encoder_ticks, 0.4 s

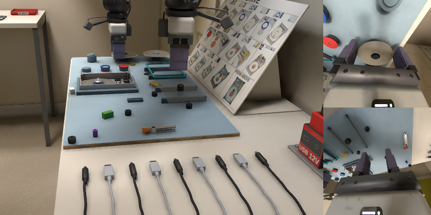R joints -10 25 -54 109 6 -82 57, 175 -108 136, 0 0 -100, 0 -100 0, 41. L joints 2 52 -103 94 -12 -43 -60, -24 319 44, 0 0 -100, -23 97 0, 91. Torso joints 672. Base. Camera 144 -859 347, 0 92 -40, 100 2 3
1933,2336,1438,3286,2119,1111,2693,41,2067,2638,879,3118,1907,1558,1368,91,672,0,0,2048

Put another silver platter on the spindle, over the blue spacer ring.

1932,2338,1438,3289,2120,1109,2693,41,2113,2622,814,3179,1928,1489,1272,75,671,0,0,2048
